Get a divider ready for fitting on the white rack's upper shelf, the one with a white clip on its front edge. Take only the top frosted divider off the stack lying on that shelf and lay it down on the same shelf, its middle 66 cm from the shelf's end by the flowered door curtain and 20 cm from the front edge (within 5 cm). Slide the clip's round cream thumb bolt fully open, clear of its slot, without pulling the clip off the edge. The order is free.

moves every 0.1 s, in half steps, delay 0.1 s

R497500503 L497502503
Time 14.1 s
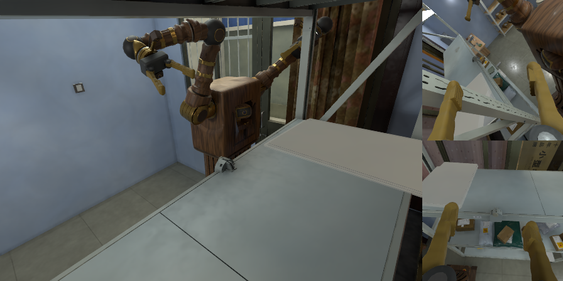C525 R473526414568546443429523433100e495493487 L578517497423539450465539585100e614523598

R496498501
R501504496502500501500 L497498503
R508512483505498505500e525510479
R516522469508496508500e523510477
R525532456511494511500e520510474
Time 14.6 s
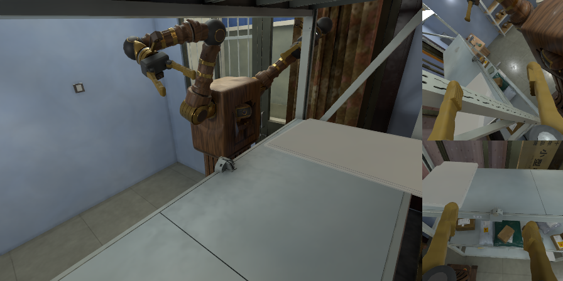C525 R474526413568547444429524434100e495493487 L578517497423539450465539585100e614523598

R537540444514494513500e521512470
R553548434514492515500e522512465
R569556425513492517500e521512461
R585560423512490520500e520512459 L497498503
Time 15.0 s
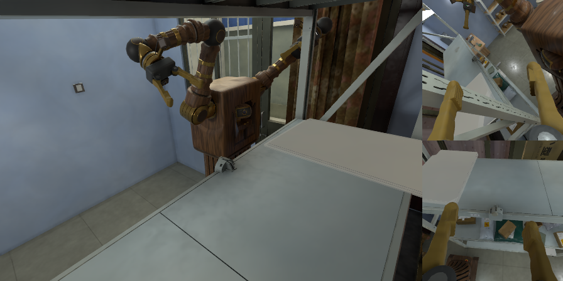C525 R480533404567556451430524432100e495493484 L578517497423539450465539585100e614523598

R602562425510488520500e518512460
R622558430507486517500e516514458
R639554438502484514500e515514457
R654546448496484509500e515514457
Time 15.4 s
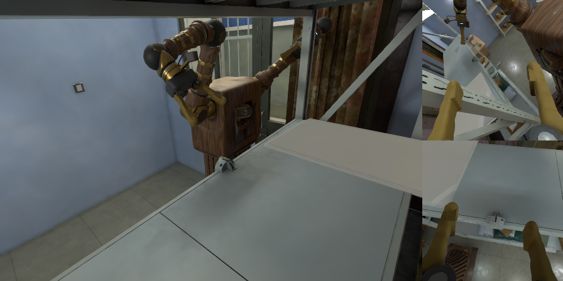C525 R497544390563567460433521429100e495493481 L578517497423539450465539585100e614523599

R663536460493484506500e515514457
R669524475492486500500e515514457
R669510489489486497500e516516458
R663498504488488493500e516516458
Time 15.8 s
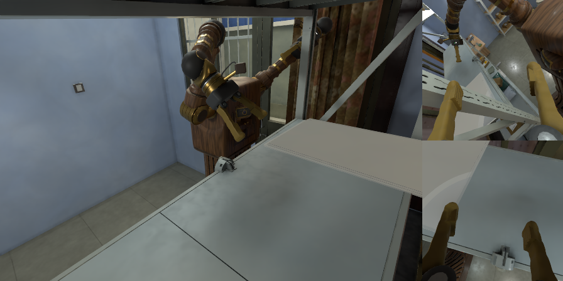C525 R525552382563570466439516422100e494494478 L578517497423539450465539585100e614523599

R651490515489488489500e516516458
R634482522490490486500e516516460
R613478525492492486500e518516460
R590476525494494487500e521516461
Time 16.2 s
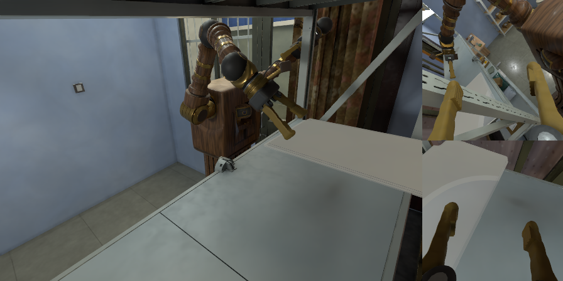C525 R552551383568565466446514417100e493494476 L578517497423539450465539585100e614523599

R564478522495496489500e523516463
R537486515e525518464
R517492508e525518464
R503496505e528520465
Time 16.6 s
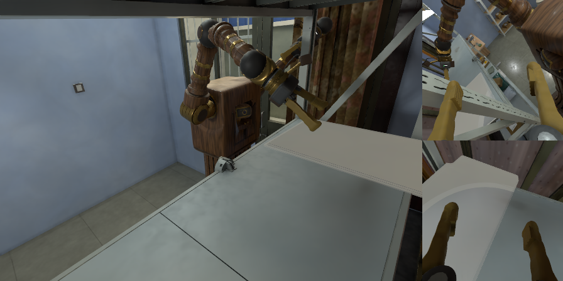C525 R565548386573560467449515415100e492494475 L578517497423539450465539585100e614523599

hold
hold
hold
hold
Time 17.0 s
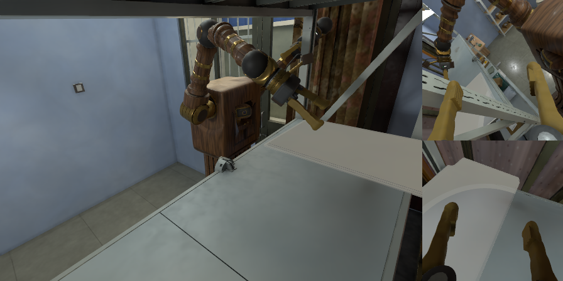C525 R566548386573559466449515415100e492494475 L578517497423539450465539585100e614523598

hold
R493498504
R493496504
R493496504
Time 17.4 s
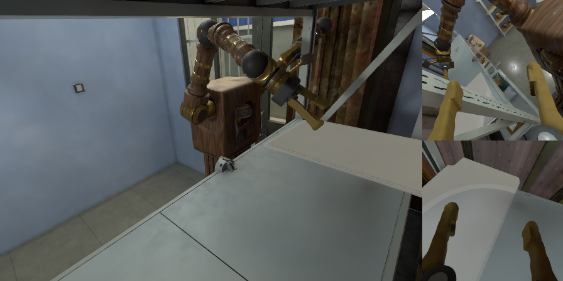C525 R566548386573559467449515415100e492494475 L578517497423539450465539585100e614523598

hold
hold
hold
R499500504
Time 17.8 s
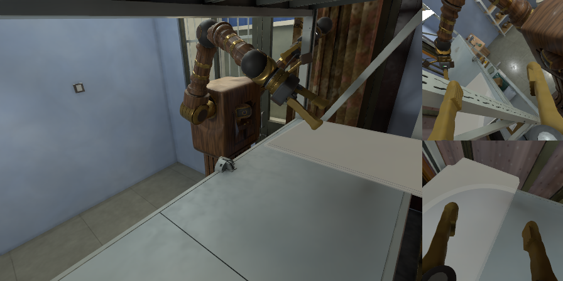C525 R566548386573559467449515415100e492493475 L578517497423539450465539585100e614523598

R509504504497500497500
R524510504495500495500e524520452
R541514506492500492500e517522441
R555518510489502489500e511522433
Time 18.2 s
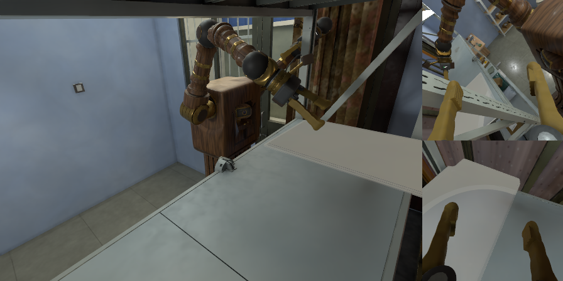C525 R568549386574558466450514415100e491494475 L578517497423539450465539585100e614523598

R562520516488504487500e507526428
R565520526489506489500e506528424
R564518537490508492500e503532420
R557514549491510496500
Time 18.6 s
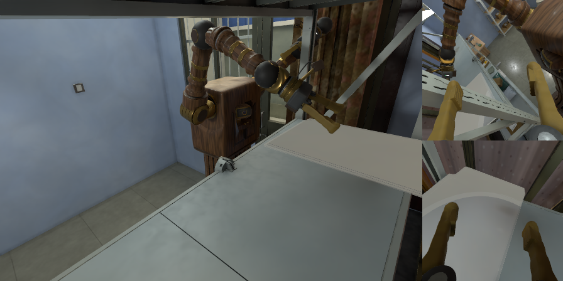C525 R579552388577551461449512415100e486494467 L578517497423539450465539585100e614523599

R545508560492510500500e500534423
R532496566495510503500e501536427
R517486570496510507500e504534437
R502484576499508511500e506532445
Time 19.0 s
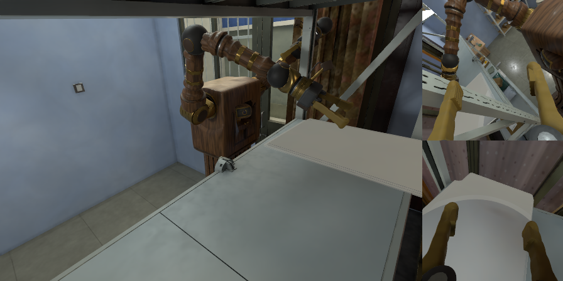C525 R589553397575548454444508417100e479498456 L578517497423539450465539585100e614523599

R491478575500504515500e498536440
R481474567502502514500e501536442
R476476556502500514500e505534449
R477478544501500512500e511530458
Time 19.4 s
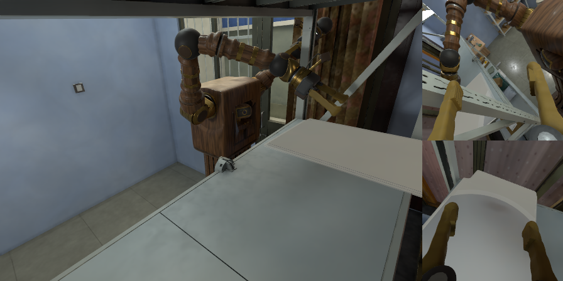C525 R589549408569553451441503420100e474500450 L578517497423539450465539585100e614523599

R482484532500498508500e520526466
R489490520
hold
R497498503501500502500
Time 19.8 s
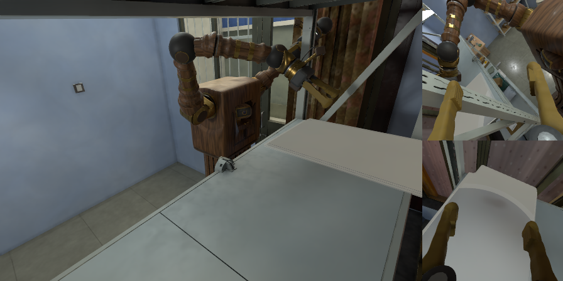C525 R586546414566557451441500419100e470503447 L578517497423539450465539585100e614523598

hold
hold
hold
R495500503
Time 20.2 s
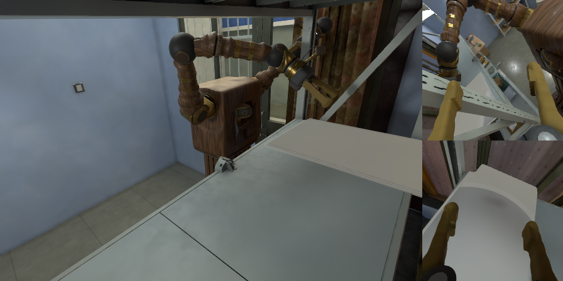C525 R586546414566558452441500419100e470503447 L578517497423539450465539585100e614523598

R495508503e535522484 L497508503e508510469
R497522503e535538484 L497522503e508526469
R497542505e537554484 L497542503e508542469
R497556505e537564484 L497556503e511554470
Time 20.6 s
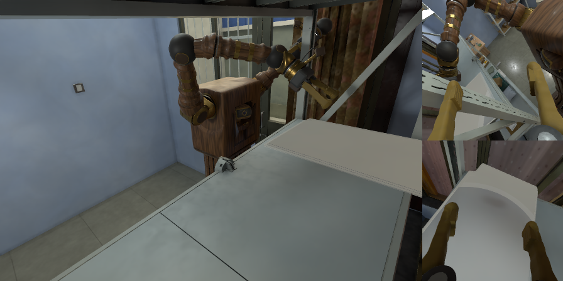C525 R586548414566558452441500419100e470504447 L578519497423539450465539585100e614524599

R497562503e537566484 L497562503e511558472
R497558503e535566484 L497556503e511556470
R497554503e535564484 L497552503e509554471
R497552503e535564484 L497550503e508552469
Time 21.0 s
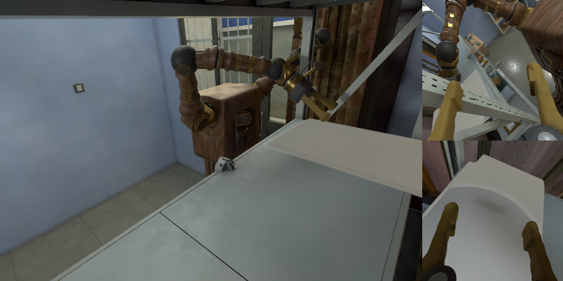C525 R586558414566558452441500419100e471513446 L578529497423539450465539585100e615534599

R497548503e533564485 L497550503e508552469
R497548503e533564485 L497548503e508552469
R497544503e534564487 L497544503e506550469
R495534503e531562485 L497534503e505544465
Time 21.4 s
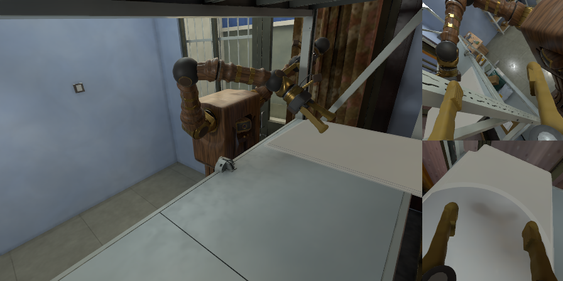C525 R586567414566558452441500419100e471522446 L578538497423539450465539585100e615543599

R495518503e531544485
hold
hold
hold
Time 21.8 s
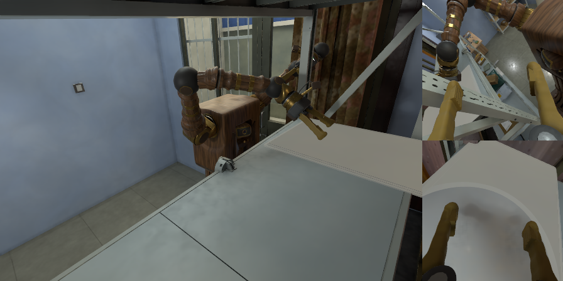C525 R586572414566558452441500419100e471528446 L578542497423539450465539585100e614548598

hold
hold
L497502503
R497498503e534518487 L497506503e509508471
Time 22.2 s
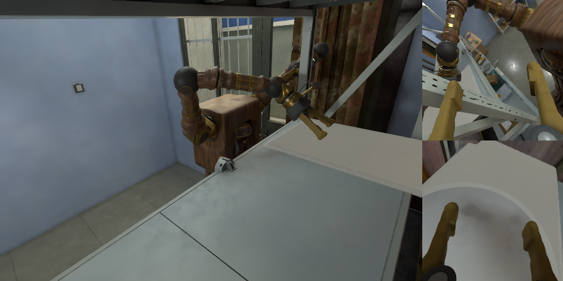C525 R586572414566558452441500419100e471528446 L578542497423539450465539585100e614548598

Re532524487 L497512503e509514471
Re532532489 L497518503e509522471
Re532536489 L497522503e507526471
Re532540489 L497526503e507530471
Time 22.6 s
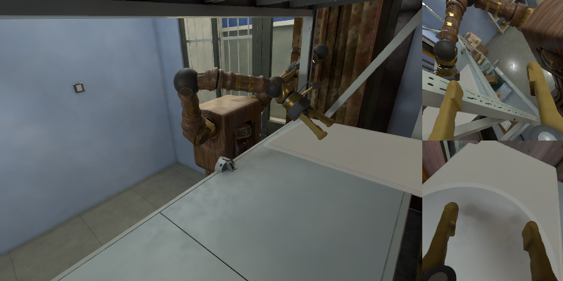C525 R586571414566558452441500419100e470530447 L578544497423539450465539585100e614550598

Re532544487 L497530503e509534471
Re532548489 L497536503e509540471
Re532552489 L497542503e509544471
R497496503e535556491 L497546503e507548471
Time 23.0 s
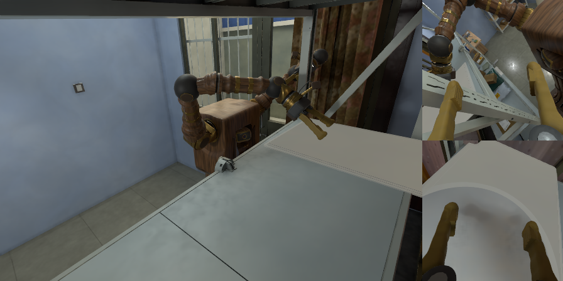C525 R586572414566558452441500419100e470535447 L578550497423539450465539585100e614556598

Re535558491 L497548503e507550471
Re537560492 L497550503e509552471
Re537560492 L497552503e509554471
Re540560493 L497554503e509556473
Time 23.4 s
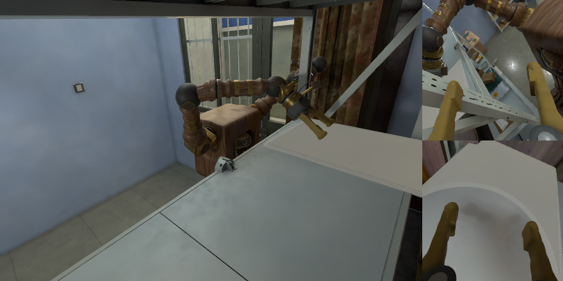C525 R586571414566558452441500419100e470543448 L578558497423539450465539585100e614564598

Re542560495 L497554503e509556473
Re542560495 L497554503e509556473
Re544558494 L497554503e509554473
R497500503e545556496 L497552503e507552473
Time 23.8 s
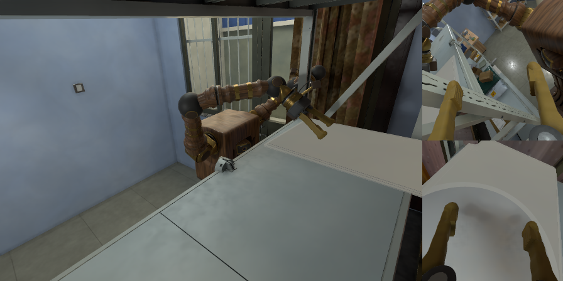C525 R586571414566558452441500419100e471552449 L578568497423539450465539585100e614574598

Re546556496 L497552503e507552473
Re547558498 L497548503e507552473
Re549558497 L497546503e507552471
Re551558499 L499542502e507550471
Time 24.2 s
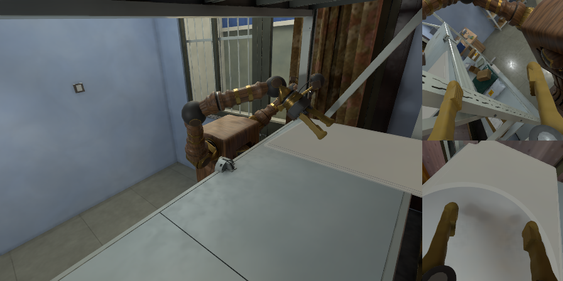C525 R586571414566558452441500419100e473560450 L578577497423539450465539585100e614582598

R497500503e551554499 L499538502e507546471
Re549548499 L497534503e507540471
Re547540498 L497528503e507534473
R497500503e545536496 L497524503e507526473
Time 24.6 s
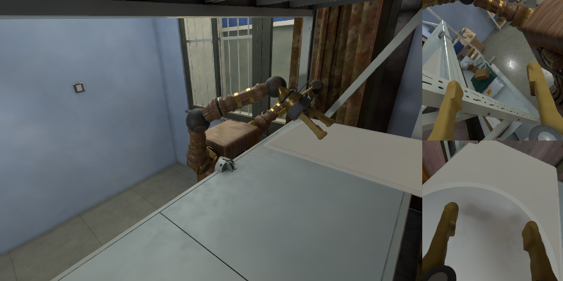C525 R586571414566558452441500419100e476567452 L578584497423539450465539585100e614590598

Re542530495 L497520503e508522475
L497514503e508516475
L497508503
hold
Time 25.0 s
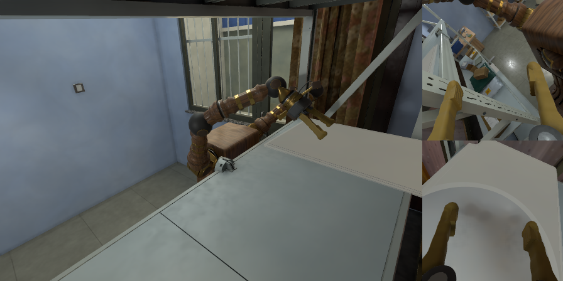C525 R586571414566558452441500419100e478571453 L578588497423539450465539585100e614594598

hold
hold
hold
Re536524474
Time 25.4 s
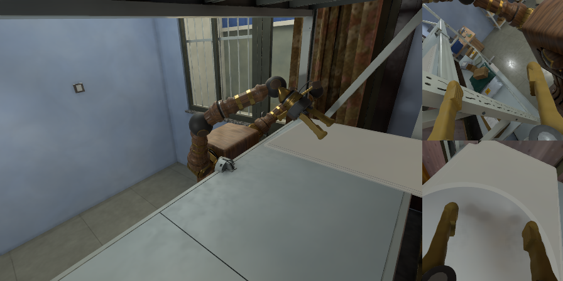C525 R586571415566558452441500419100e478571453 L578589497423539450465539585100e614595598

Re540532462
R496502501e543540453
Re546540454
Re548542456
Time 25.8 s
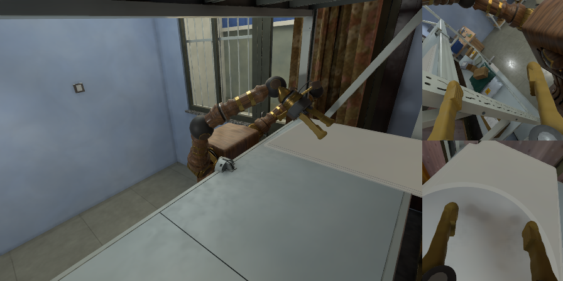C525 R586571415566558452441500419100e479573449 L578589497423539450465539585100e614595598

Re546538463
hold
hold
hold
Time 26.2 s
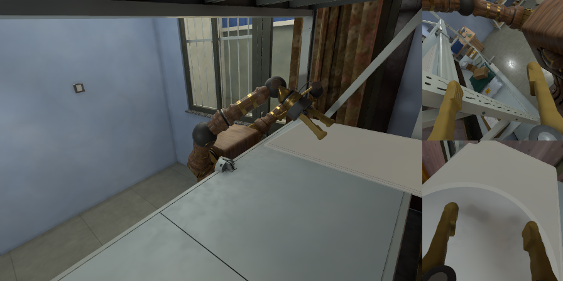C525 R586572414566558452441500419100e482578443 L578589497423539450465539585100e614595598

hold
hold
R497500503500500500494
R497502503
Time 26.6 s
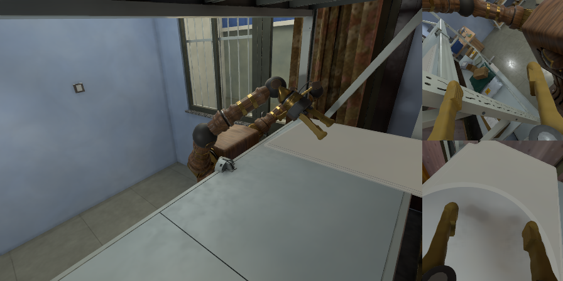C525 R586572414566558452441500419100e482578443 L578589497423539450465539585100e614595598

R497506503500500500488
R497510503
R497512503499500498482
R497512503
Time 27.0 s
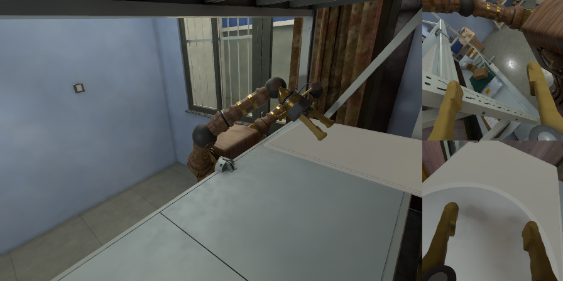C525 R586572414566558452441500419099e481578443 L578589497423539450465539585100e614595598

R497510503502500499488
R497510503
R497512503500500500494
R497512503
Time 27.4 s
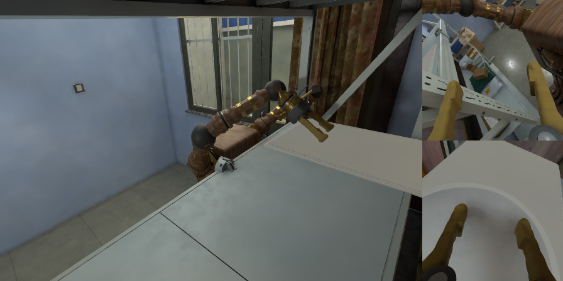C525 R586574414566557452441500419076e480579442 L578589497423539450465539585100e614595598

R497510503
R497500503 L497500503
hold
hold
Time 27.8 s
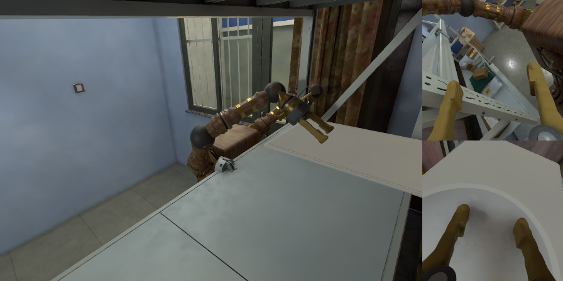C525 R586575414566557451441500419070e480579441 L578589497423539450465539585100e614595598

hold
hold
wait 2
R497504503
R495506503
